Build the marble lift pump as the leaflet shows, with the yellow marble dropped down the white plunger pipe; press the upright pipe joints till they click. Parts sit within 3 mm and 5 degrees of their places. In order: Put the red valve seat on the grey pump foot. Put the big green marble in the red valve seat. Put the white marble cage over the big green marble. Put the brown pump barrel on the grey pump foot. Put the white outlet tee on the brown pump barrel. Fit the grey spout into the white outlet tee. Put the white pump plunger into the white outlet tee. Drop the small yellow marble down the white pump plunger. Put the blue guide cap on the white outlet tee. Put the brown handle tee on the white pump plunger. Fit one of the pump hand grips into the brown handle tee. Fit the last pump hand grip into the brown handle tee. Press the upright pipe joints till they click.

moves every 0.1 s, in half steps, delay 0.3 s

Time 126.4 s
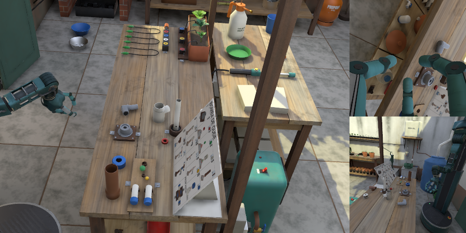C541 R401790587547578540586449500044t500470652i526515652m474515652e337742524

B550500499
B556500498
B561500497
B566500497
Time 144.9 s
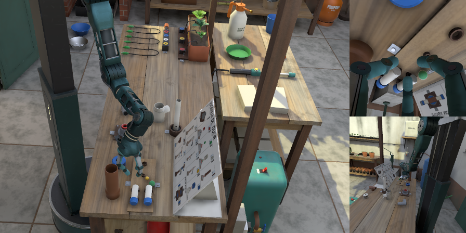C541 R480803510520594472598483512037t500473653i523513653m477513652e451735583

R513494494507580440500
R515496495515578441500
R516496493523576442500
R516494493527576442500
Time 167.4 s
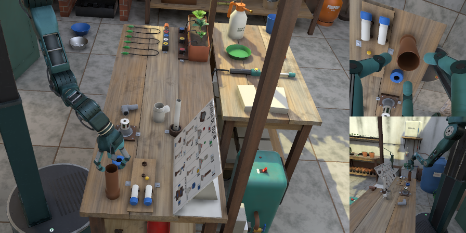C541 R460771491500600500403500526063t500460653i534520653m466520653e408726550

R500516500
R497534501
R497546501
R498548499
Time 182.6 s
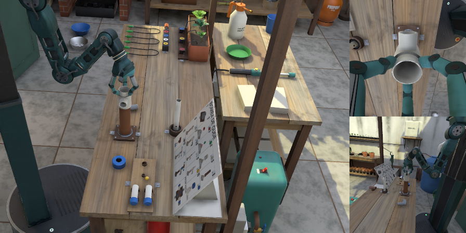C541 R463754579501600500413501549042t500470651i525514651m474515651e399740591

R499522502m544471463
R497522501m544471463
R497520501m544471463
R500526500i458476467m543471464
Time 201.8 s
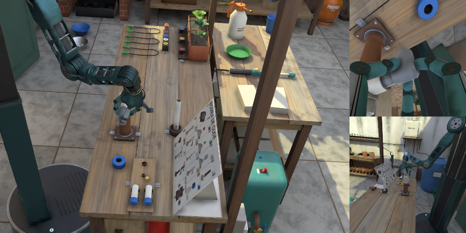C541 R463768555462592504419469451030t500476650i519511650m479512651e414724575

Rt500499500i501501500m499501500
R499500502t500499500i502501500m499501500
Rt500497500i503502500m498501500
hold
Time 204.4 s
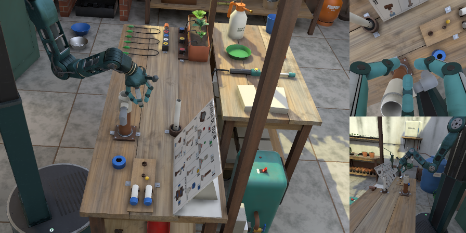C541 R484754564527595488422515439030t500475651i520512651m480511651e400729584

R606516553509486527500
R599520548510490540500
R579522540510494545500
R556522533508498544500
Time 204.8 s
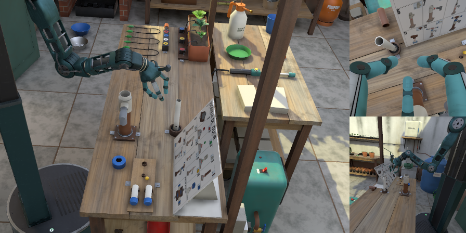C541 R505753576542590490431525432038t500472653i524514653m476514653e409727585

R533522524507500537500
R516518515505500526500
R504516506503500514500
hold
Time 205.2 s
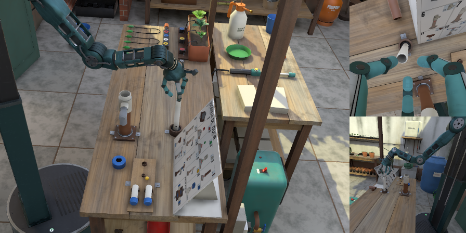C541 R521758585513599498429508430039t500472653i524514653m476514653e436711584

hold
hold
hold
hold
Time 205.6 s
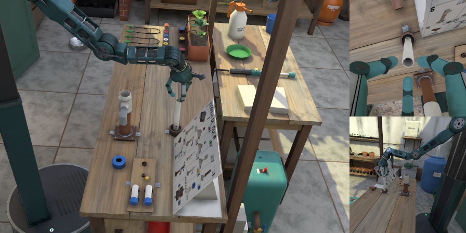C541 R523761587500600500429500430039t500472653i524514653m476514653e445703583

R500512500
R500526500
R500536500
R500538500
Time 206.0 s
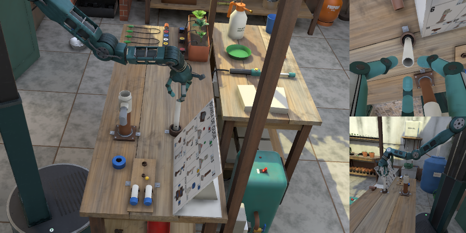C541 R523761587500600500429501430039t500472653i524514653m476514653e445703583

R501536498
R501532498t500503500i497498500m503498500
R500522500t500509500i492496500m508496500
R500512500t500505499i497498499m503498499
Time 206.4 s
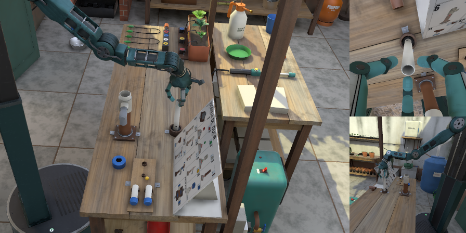C541 R523769587500600500429500430039t500472653i524514653m476514653e445703583

R500506500t500508497i490494495m510494495
R500502500t500502500i498499500m502499500
Rt500502501i498499501m502499501
Rt500505498i494496497m507496497
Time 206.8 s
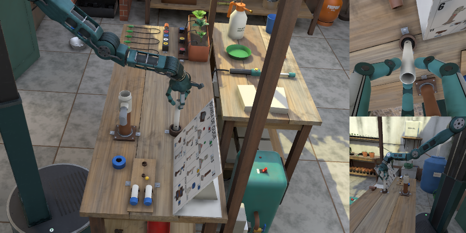C541 R523773587500600500429500430026t500479652i519511652m481511652e446701583

Rt500515492i481489488m520489488
Rt500523486i471483478m529483478
R500494500
R502474501t500521488i473485481
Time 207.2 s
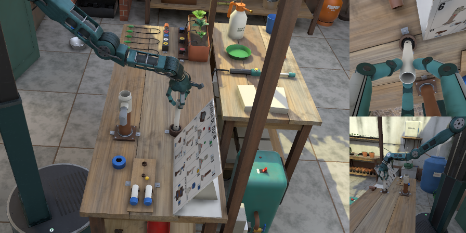C541 R523773587500600500429500430020t500482652i516509651m484509652e446701583

R503450503500498496500
R505434509499496487500
R505430515499494476500m527485480
R504426527497488458500
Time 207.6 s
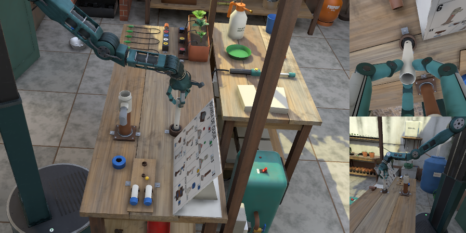C541 R524770587501600500429501430018t500483651i515509650m485509651e446702583

R503424542497482443500
R500416560497478436500
R497404572496476436500
R500398582496474447500
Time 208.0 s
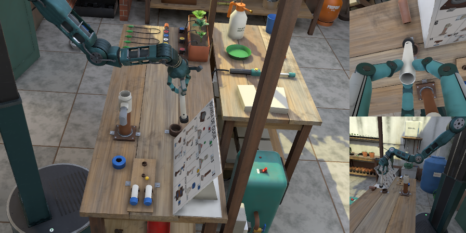C541 R525755591524597500436515425018t500483651i515509650m485509650e438711585

R505398584497474460500
R509406581498474473500
R509416575498476484500
R509432558497480490500
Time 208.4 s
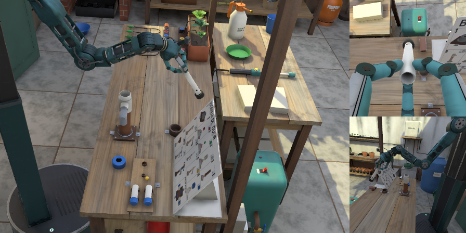C541 R526734606561579505461535415018t500483651i515509650m485508650e424721590

R505452541498486495500
R500476522499492497500
R500490506
hold
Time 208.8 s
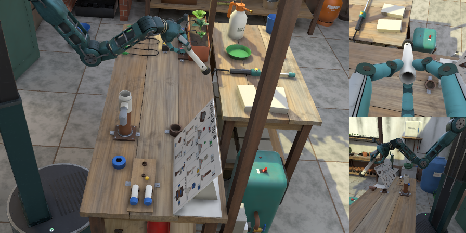C541 R528718620568573513478536409018t500483651i515509650m485508650e428718594

hold
hold
hold
B498500499
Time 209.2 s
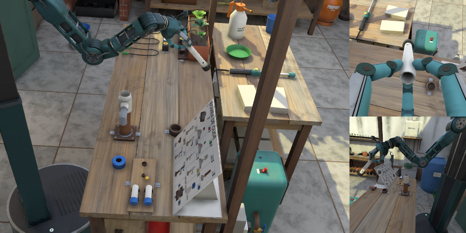C541 R528716622568572515481536409018t500483651i515509650m485508650e430717595

B490500495
B478500489
B465501481
B454501474
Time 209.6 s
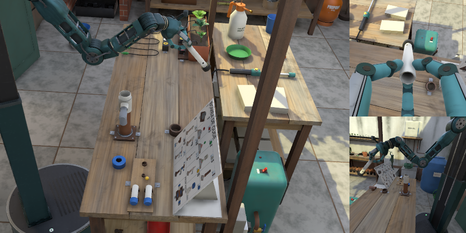C541 R528717622568572514481536409018t500483651i515509650m485508650e430717595

R488490491 B445502471
B438502469
Ri473485480m527485481 B434502468
B433502469
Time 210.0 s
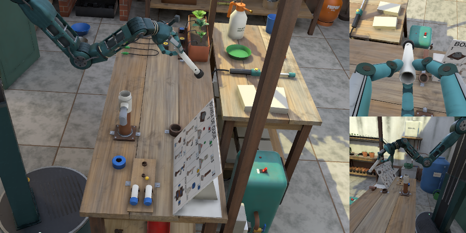C541 R516717607568572511476536410018t500483651i515509650m485508650e419717586

R499500502 B436502469
B441502471
B448502475
B458502480
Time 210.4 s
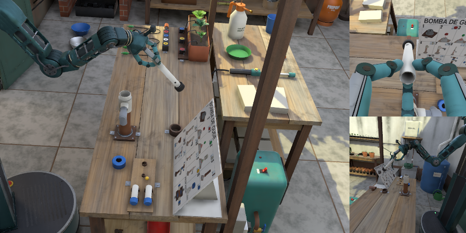C541 R493716580569572505468536413018t500483651i515509650m485508650e395717569

B470501487
R508504507 B483501495
hold
Rm527486482
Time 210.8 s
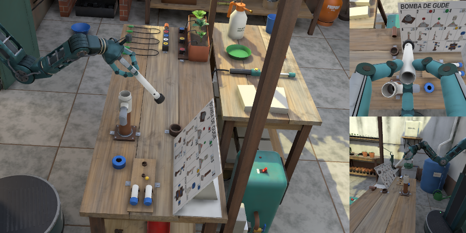C541 R473716560569572500462537415018t500483651i515509650m485508650e374717556

hold
hold
hold
hold
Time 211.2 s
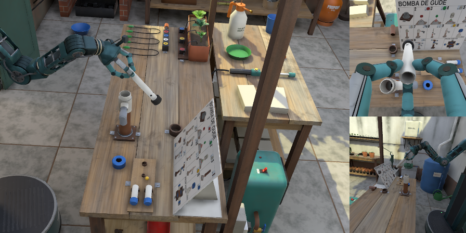C541 R472717560569572499461536415018t500483651i515509650m485508650e370717554

hold
hold
hold
R494488530497490514500 B500500500
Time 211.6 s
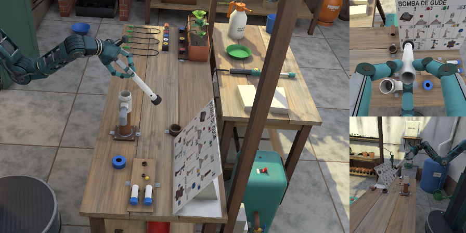C541 R471716560569572499461536415018t500483651i515509650m485508650e370717554

R484476561494478530500
R482470572492472546500
R483478569490474556500
R486484557491476561500
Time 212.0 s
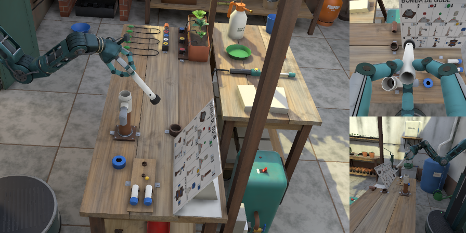C541 R471715564564577502463533413018t500483651i515509650m485508650e372716555

R486492542493482562500
R487492527495488550500
R489494517497492535500
R493496508497496518500
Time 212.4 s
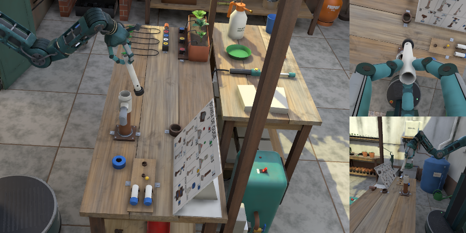C541 R466712577528596505471513405018t500483651i515509650m485508650e389700559

Ri473485480m527486481
hold
hold
R500506500501500503500
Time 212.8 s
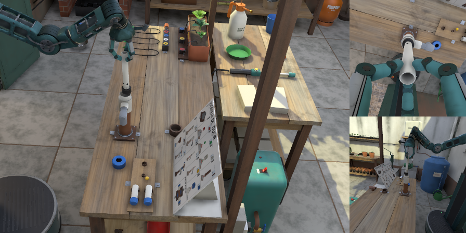C541 R464711580506600503473504404018t500483651i515509650m485509650e398686562

R500514500501498507500i473485480m527486481
R501522498500498506500i473485480m527486481
R501530498500500504500i473485480m527486481
R500544500i473485480m527486481
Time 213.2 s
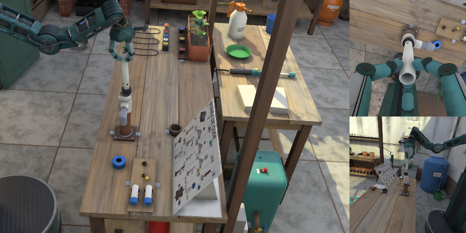C541 R464712580504600503473504404018t500483651i515509650m485509650e398686562

R498556499i473485480m527486481
R498570499i473485480m527486481
R498578499i473485480m527486481
R498584499i473485480m527486481
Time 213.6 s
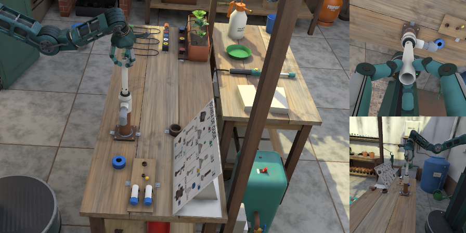C541 R464720580501600503473503404018t500483651i515509650m485509650e397687562

R496582499i473485480m527486481
R496578499i473485480m527486481
R496570499i473485480m527486481
R498554499m527486481
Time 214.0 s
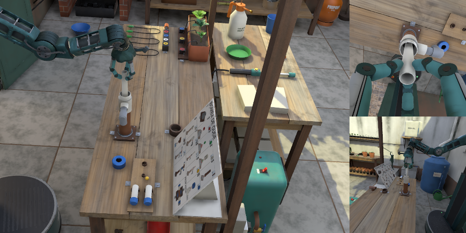C541 R463737580501600503473503404018t500483651i515509650m485509650e394693562

R498538499t500516491i479488486m521489487
R500524500t500506497i492496496m508496496
R500514500t500499500i501500500m499500500
R500504500t500499500
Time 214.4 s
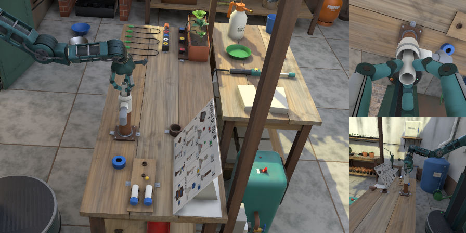C541 R463750580501600503473503404018t500483651i515509650m485509650e391696562

Rt500499500i501501500m499501500
Rt500498500i501501500m499501500
Ri502501500m498501500
Rt500498500
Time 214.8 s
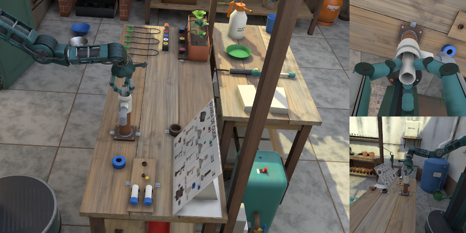C541 R463753580502600503473504404022t500480651i517510651m483510651e391697562

Rt500499500
R500496500
R500480500499500497500t500499500i501501500m499501500
R500462500499500493500t500500502i501500502m500500502
R498454499500500483500t500501500i498499500m502499500
R496456499500498468500t500510496i487493494m513493494
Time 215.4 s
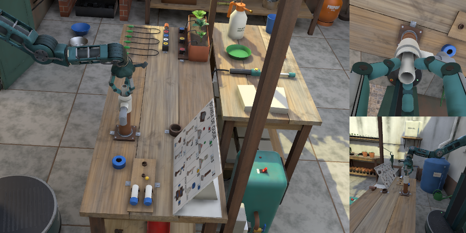C541 R463752580501600503473504404027t500478651i519511651m481511651e391697562

R486464499499498454500t500502499i498499499m503498499
R477468499499496444500t500497502i503502502m497502502
R474472500498496441500m493504504
R480474496497496443500
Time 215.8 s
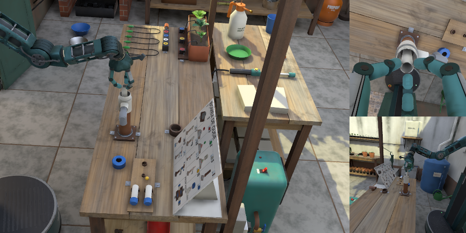C541 R463744579515599503474507404020t500481651i516509650m485509650e386703562

R493482495497498454500
R507490494497498471500
R512498496497500486500
hold
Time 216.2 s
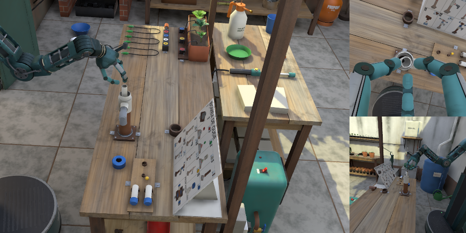C541 R460737579553585503481514403026t500478653i518510652m482510652e367719562

hold
hold
R498498499
hold
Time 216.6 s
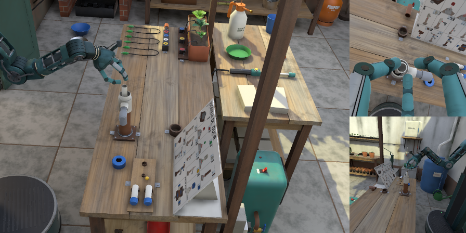C541 R461736578564577501484515402027t500478653i518511652m482511653e362722562

B501500499
B507500492
B518500480
B531499465
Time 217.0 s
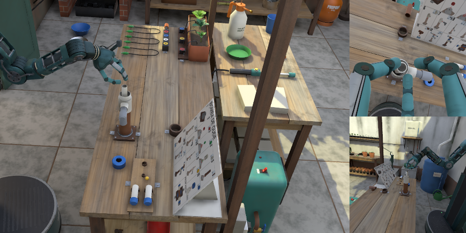C541 R461736578564577501484515402027t500478653i518511652m482511653e362722562

R509506499 B543498451
B552497440
R510506497 B559496434
B564496429
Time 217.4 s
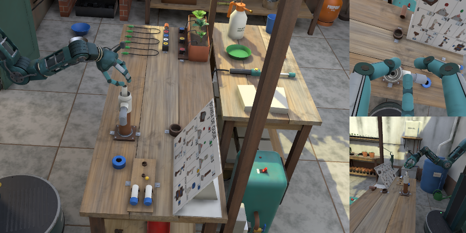C541 R467735572564576498479515403027t500478653i518511652m482511653e368722560

R500500496 B567495427
B567495426
B565496429
B560496436
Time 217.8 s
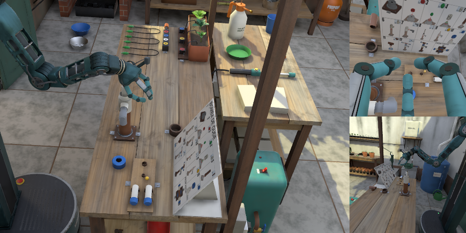C541 R492736545562577486461515409027t500478653i518511652m482511653e391722553

B552497443
B543497453
B532498466
R492494503 B520499479
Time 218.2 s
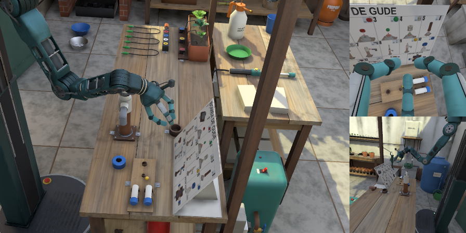C541 R513736511558577474443515419027t500478653i518511652m482511653e415722539

R495494507
hold
hold
hold
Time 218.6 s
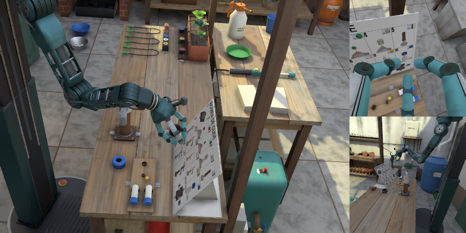C541 R520736491555577467435515426027t500478653i518511652m482511653e427722530

hold
hold
hold
R499500502
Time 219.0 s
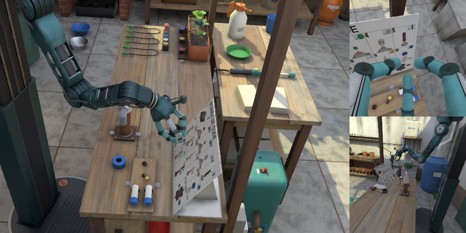C541 R520735492555577467435515426027t500478653i518511652m482511653e427722530

hold
hold
R497506501
R486536509501498498500
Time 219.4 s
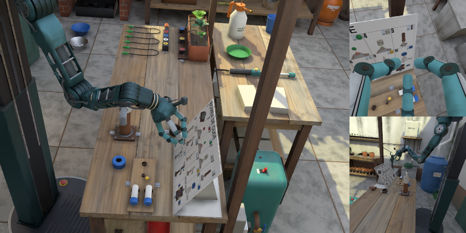C541 R520736491555577467434515426027t500478653i518511652m482511653e427722530

R470570520501494498500
R457592528503494499500
R451600530504494501500
R451608532504496506500
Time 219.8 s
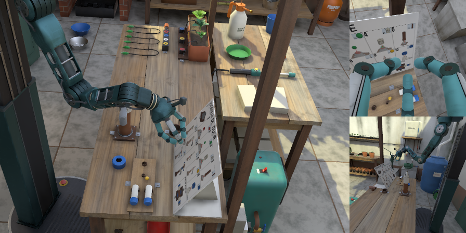C541 R519738492555577468435516426027t500478653i518511652m482511653e425723531

R453612531506496511500
R456614530511496522500
R459612527516498530500
R464612526522500543500
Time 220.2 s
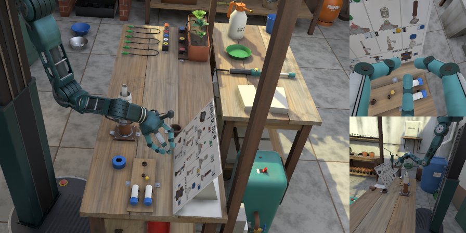C541 R509759498556578472438516423027t500478653i518511652m482511653e413729538

R464608525527500552500
R468596522528502554500
R474582517525502551500
R480560513517502537500
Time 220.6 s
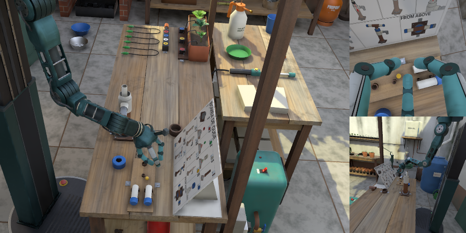C541 R500783505538591481436511424027t500478653i518511652m482511653e412729539

R486538509510502523500
R490518504504502510500
hold
hold
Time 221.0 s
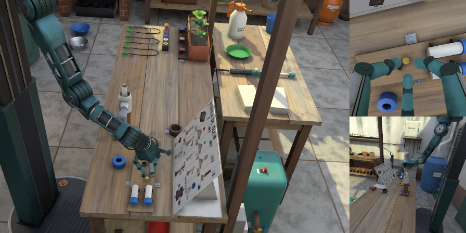C541 R493801509505600498433502426027t500478653i518511652m482511653e426723531

hold
R504516500500490500500
R509530499501480498500
R507534499501482498500
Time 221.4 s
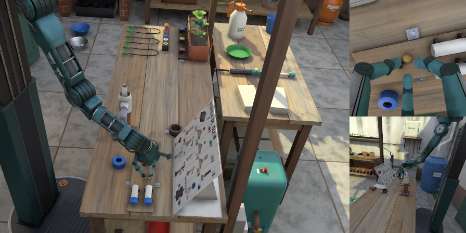C541 R492803510500600500432500427027t500478653i518511652m482511653e428721530

R503530499500490500500t500503500i498499500m503499500
R500522500t500506500i496498500m504497500
R497514501499498502500m505497500
Rt500506500i496498500m505497500
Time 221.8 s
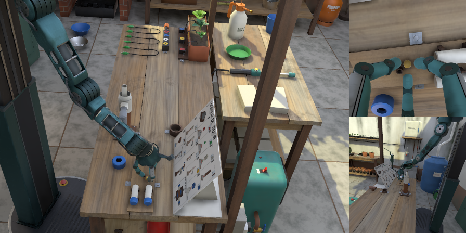C541 R493808509501600500440500420027t500478653i518511652m482511653e434717526

R499502502i496498500
Rt500502499i498499499m503499499
Rt500504497i495497497m506496496
Rt500506496i494497496m508495495
